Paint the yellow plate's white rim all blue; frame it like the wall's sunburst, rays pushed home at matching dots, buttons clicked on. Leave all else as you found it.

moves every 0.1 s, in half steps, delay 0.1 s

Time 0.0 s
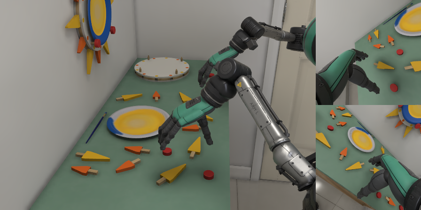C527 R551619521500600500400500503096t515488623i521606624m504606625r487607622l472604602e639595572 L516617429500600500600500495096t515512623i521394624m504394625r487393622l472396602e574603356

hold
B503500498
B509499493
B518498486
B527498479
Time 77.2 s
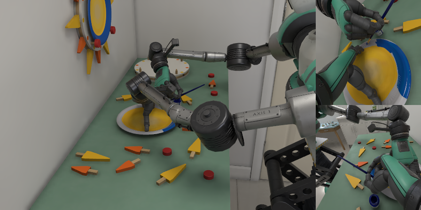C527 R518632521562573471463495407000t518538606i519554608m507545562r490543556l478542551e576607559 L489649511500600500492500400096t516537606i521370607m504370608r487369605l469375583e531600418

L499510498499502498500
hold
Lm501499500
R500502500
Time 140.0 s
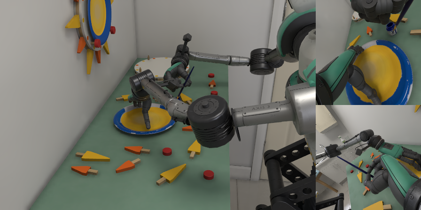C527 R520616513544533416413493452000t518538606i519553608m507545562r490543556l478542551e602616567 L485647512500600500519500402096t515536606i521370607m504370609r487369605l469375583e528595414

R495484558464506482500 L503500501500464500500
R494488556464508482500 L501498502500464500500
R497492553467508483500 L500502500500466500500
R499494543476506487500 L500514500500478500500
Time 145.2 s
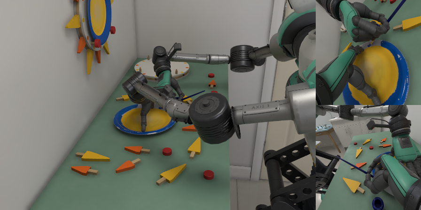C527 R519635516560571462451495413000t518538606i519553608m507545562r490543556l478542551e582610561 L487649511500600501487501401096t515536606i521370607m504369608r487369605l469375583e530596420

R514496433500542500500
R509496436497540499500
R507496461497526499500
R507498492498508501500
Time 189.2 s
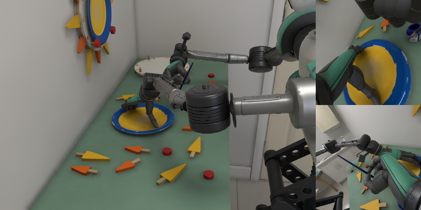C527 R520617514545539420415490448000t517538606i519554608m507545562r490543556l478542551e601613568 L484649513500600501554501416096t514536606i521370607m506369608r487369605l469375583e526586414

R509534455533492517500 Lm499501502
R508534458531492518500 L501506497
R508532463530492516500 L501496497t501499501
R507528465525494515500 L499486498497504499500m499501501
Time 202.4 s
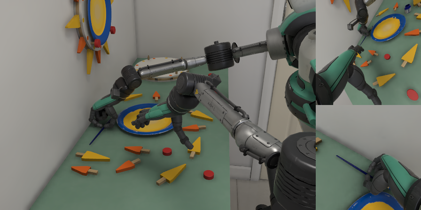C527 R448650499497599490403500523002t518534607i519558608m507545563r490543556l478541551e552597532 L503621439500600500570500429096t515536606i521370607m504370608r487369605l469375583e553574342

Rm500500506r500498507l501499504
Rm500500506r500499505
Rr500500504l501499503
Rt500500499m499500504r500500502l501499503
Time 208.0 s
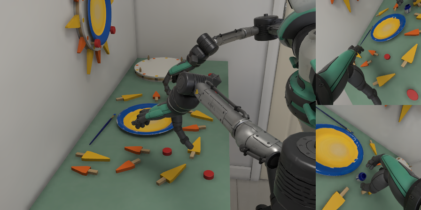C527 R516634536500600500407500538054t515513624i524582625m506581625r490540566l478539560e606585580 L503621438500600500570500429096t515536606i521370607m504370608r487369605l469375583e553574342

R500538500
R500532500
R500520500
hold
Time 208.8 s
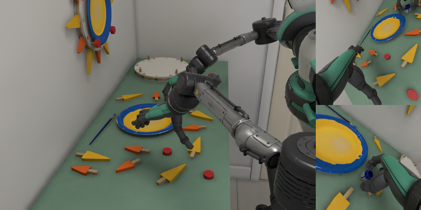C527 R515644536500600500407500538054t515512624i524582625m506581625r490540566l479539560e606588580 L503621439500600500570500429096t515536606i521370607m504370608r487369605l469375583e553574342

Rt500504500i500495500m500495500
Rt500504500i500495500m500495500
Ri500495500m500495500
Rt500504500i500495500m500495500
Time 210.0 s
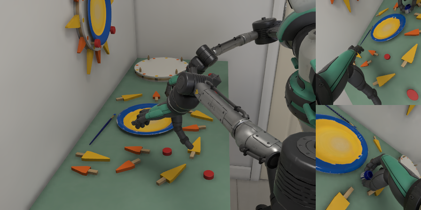C527 R515643536500600500407500538026t515524625i524564626m506566626r490540566l479539560e606588580 L503621439500600500570500429096t515536606i521370607m504370608r487369605l469375583e553574342

Rt501512498i499498499m500495499r500500498l500501498
Rt501511498i499500499r500500497l501500497
Ri499497499
Rm500495499r500500497l501501497
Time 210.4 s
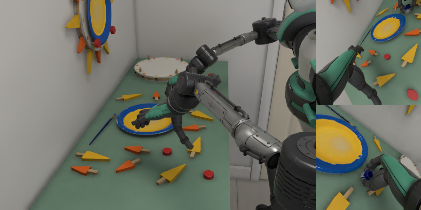C527 R515643536500600500407500538025t515525624i524564625m506565625r490540564l479539558e606588580 L503621439500600500570500429096t515536606i521370607m504370608r487369605l469375583e553574342

Rr500500497l501500498
Rt500509498i500496499l500500498
Rm500494498r500500497l500500498
R502494499l500500498
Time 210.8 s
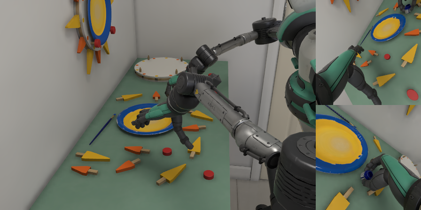C527 R515643536500600500407500538024t515525624i524564625m506565626r490540561l479539555e606588580 L503621439500600500570500429096t515536606i521370607m504370608r487369605l469375583e553574342

R502484499t500510498r500501497l500501498
R501468502i499496499l500501498
R503452505
R514452529r499501498
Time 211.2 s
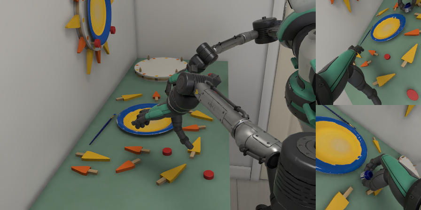C527 R516641536500600500407500538024t515525624i524563625m506565626r490541558l479540553e606587580 L503621439500600500570500429096t515536606i521370607m504370608r487369605l469375583e553574342

R531466563500498500500i499495499l500501499
R548484593500496500500t500511497m500493497
R556494604t500512497r500502499
R557500608500498500500
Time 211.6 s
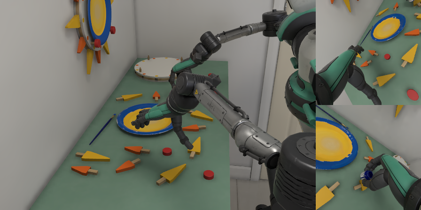C527 R521634546500600500407500537024t515525624i524563626m506565625r490541556l478541551e617579582 L503621438500600500570500429096t515536606i521370607m504370608r487369605l469375583e553574342

R555502607500498500500e589446486
R555500607500496500500e579454479
R555500607e574460477
R556500606499498498500
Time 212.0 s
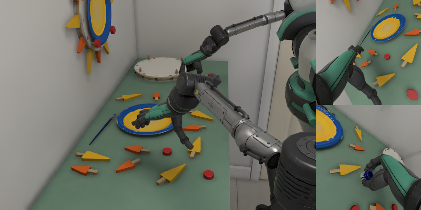C527 R532634567499600500406499535024t515525624i524563626m507565625r490543556l478542551e636568579 L503621438500600500570500429096t515536606i521370607m504370608r487369605l469375583e553574342

R556500606500498500500
R556502606502498499500
R555502607502496499500
R554500605e521492488
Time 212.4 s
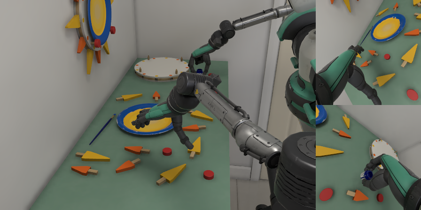C527 R543634589499600500406500533024t515525624i524563626m507565625r490543556l478542551e647561575 L503621439500600500570500429096t515536606i521370607m504370608r487369605l469375583e553574342

R554500605e520504490
R556500604500498500500
R556500604500496500500
R556502604
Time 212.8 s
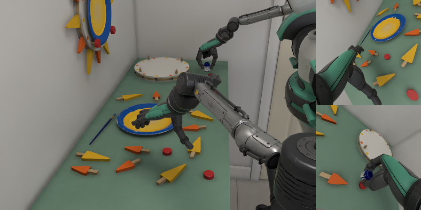C527 R553634610499600500405500532024t515525624i524563626m507565625r490543556l478542551e651561573 L503621439500600500570500429096t515536606i521370607m504370608r487369605l469375583e552575342

R556502604502496499500
R555502602501496497500
R554504601
R542514582502498499500
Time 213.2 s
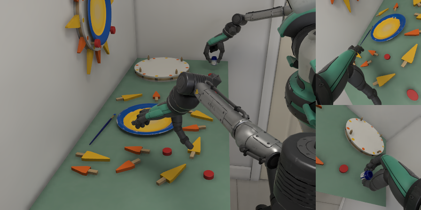C527 R564634631500600500404500530024t515525624i524563626m507565625r490543556l478542551e650565574 L503621439500600500570500429096t515536606i521370607m504370608r487369605l469375583e553575342

R529530555
R513538527502498499500
R505532511
R501522502
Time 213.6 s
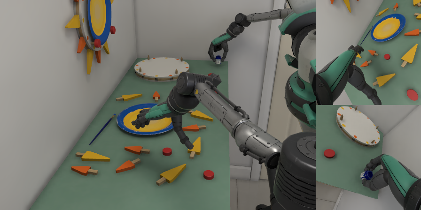C527 R571640644500600500404500528024t515525624i524563626m507565625r490543556l478542551e645569577 L503621439500600500570500429096t515536606i521370607m504370608r487369605l469375583e553575342

R502516499
R499510498
R499506498
hold
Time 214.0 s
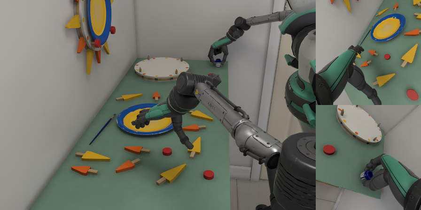C527 R571643644500600500404500528024t515525624i524563626m507565625r490543556l478542551e644570577 L503621439500600500570500429096t515536606i521370607m504370608r487369605l469375583e552575342

hold
Rt501506499i500498499m500496499
Rt501500500i500500501m500499500
Rt500499500i500501500m500501500
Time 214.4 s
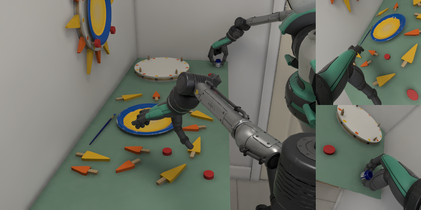C527 R571643644500600500404500528024t515525624i524563625m507565625r490543556l478542551e644570577 L503621438500600500570500429096t515536606i521370607m504370608r487369605l469375583e552575342

Rt500499500i500502500m500502500
Rt500498500i500503500m500503500
Rt500497500i500503500m500503500
Rt500492500i500511500m500509500r500499504l500499501
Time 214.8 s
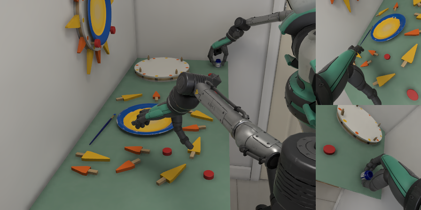C527 R571644644500600500404500528028t515523624i524565626m507567625r490543556l478542551e644570577 L503621439500600500570500429096t515536606i521370607m504370608r487369605l469375583e552575342

Rt500488500i500515500m500514500l501498505
Ri500514500m500513500r500498507l500499504
Rt500495500l500499503
Rr500500503l500500502
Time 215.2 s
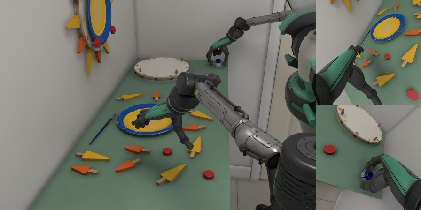C527 R571644644500600500404500528052t515512625i524579626m507580625r490542560l478540555e644570577 L503621439500600500570500429096t515536606i521370607m504370608r487369605l469375583e552575342

Rr500500502
Rr500500502l501500502
Rr500499503
R500498500r500500502l500500502
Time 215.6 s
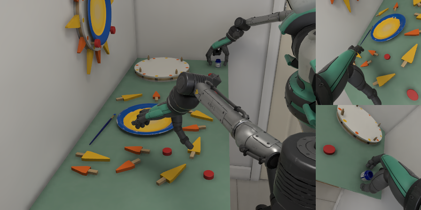C527 R571644644500600500404500528056t515511624i524582626m507583625r490541564l478540557e644570577 L503621439500600500570500429096t515536606i521370607m504370608r487369605l469375583e552575342

Rr500499501
hold
R502496499
R502480499l501499501
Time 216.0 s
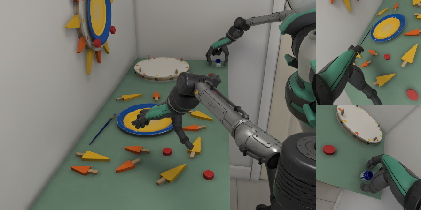C527 R571644644500600500404500528056t515511625i524582626m507583625r490540566l478540559e644570577 L503621439500600500570500429096t515536606i521370607m504370608r487369605l469375583e552575342

R500458500
R492448484498498501500t500505500i500496500m500495500
R482452455498492501500
R469468424500486500500t500505500i500495500m500495500
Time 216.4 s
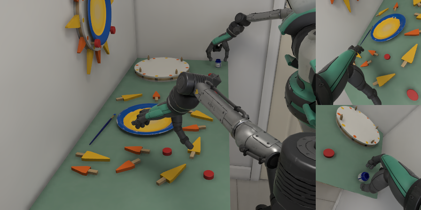C527 R570637643500600500404500528055t515512625i524582626m507582625r490540566l479539560e646569576 L503621439500600500570500429096t515536606i521370607m504370608r487369605l469375583e552575342

R460486404500482500500t500501500i500499500m500499500
R456502397500482500500t500505499i500496499m500497499r500501499l500500499
R457506399500482500500t500501500i500498500m500498500r500501500l500501500
R465506415498484501500t500502500i500497500
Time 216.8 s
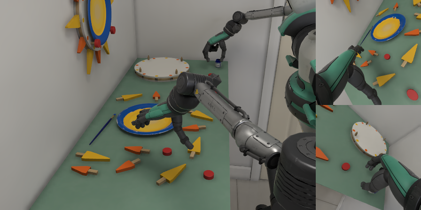C527 R563633626500600500401500517046t515517624i524577626m507577625r490540566l479539559e651565573 L503621438500600500570500429096t515536606i521370607m504370608r487369605l469375583e552575342

R474502437498488501500i500501500l500500501
R484502463i500501500
R494500483i500501500
R498500496
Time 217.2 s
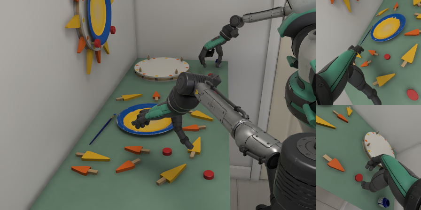C527 R558634612500600500400500509043t515518624i524576626m507576625r490541566l479539560e652563573 L503621439500600500570500429096t515536606i521370607m504370608r487369605l469375583e552575342

hold
R500500500500498500500
hold
hold
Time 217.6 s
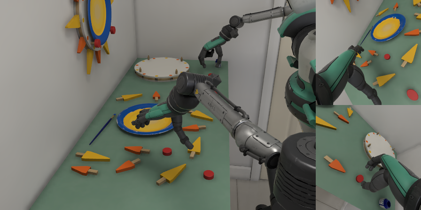C527 R557634611500600500400500509043t515518624i524576626m507576625r490541566l479539560e652563573 L503621439500600500570500429096t515536606i521370607m504370608r487369605l469375583e552575342

R504520498
R506542499
R506548499t500499500
R504536500
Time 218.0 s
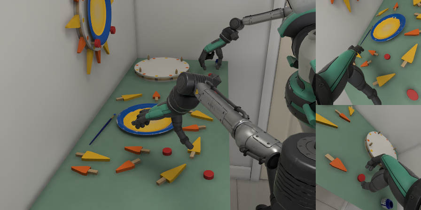C527 R558638611500600500400500508043t515518624i524576626m507576625r490541566l479539560e652564573 L503621438500600500570500429096t515536606i521370607m504370608r487369605l469375583e552575342

R504528498
R502524499
R500516500
hold
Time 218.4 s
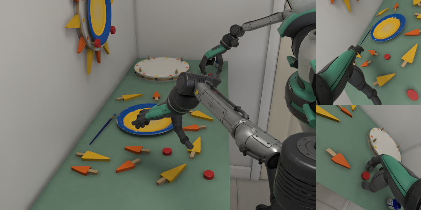C527 R559645611500600500400500508043t515518624i524576626m507576625r490541566l479539560e650565574 L503621439500600500570500429096t515536606i521370607m504370608r487369605l469375583e552575342

hold
hold
Rt500506500i500494500m500494500
Rt500511500i500488500m500489500
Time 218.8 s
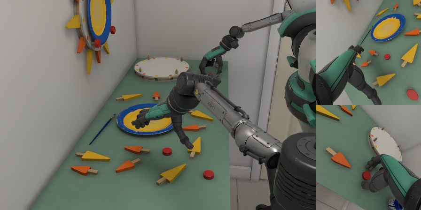C527 R558646611500600500400500508043t515518624i524576626m507576625r490541566l479539560e650565574 L503621439500600500570500429096t515536606i521370607m504370608r487369605l469375583e552575342

Rt500512500i500487500m500488500
Rt500511500i500494500m500495500
Rt499500500
Rt500506498i499497499m500496498r500500499l500500499
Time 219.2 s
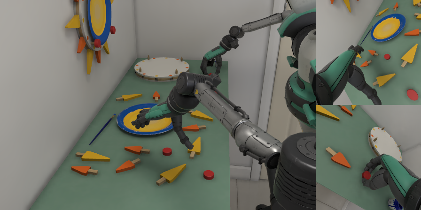C527 R558646611500600500400500508024t516527625i524565626m507566626r490541566l479539560e650565574 L503621439500600500570500429096t515536606i521370607m504370608r487369605l469375583e552575342

Rt501512496i499492498m499492497r500500497l501500497
Rt502518494i498491497m499490496
Rr500500497
Rt501515496i499491498m500491497r500500497l501500497
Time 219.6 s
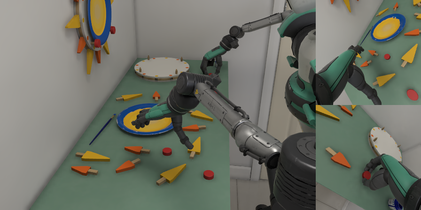C527 R558646611500600500400500508022t516528624i524564626m506565625r490541564l479539558e650565574 L503621439500600500570500429096t515536606i521370607m504370608r487369605l469375583e552575342

Rt500512497i499493498m500492498
Rr500500497
R500490500r500500497l500500498
R500476500l500500498e509500496
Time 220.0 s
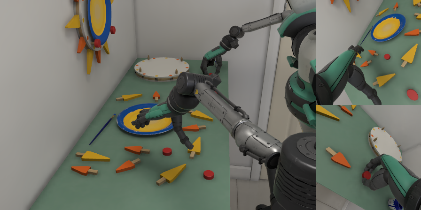C527 R558646611500600500400500508022t516528624i524563625m506565626r490540561l480539555e650565574 L503621439500600500570500429096t515536606i521370607m504370608r487369605l469375583e552575342

R500460491e516496492
R498448477r500501498l500501498
R496454451
R493474417
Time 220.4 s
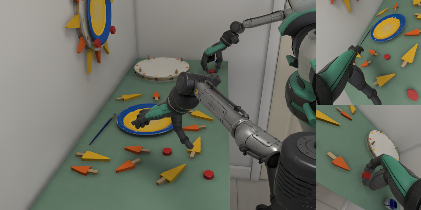C527 R558639609500600500400500508022t515527624i523563625m506565626r491540558l479539553e653564572 L503621439500600500570500429096t515536606i521370607m504370608r487369605l469375583e553574342

R492490393r499501499l500501499
R489498383t500515496i499493498m500492497
R490498385t500517495i499492498m500491496r499501499
R488498385498500501500t501519495i499491498m500490496r500501499l500501499e504476489
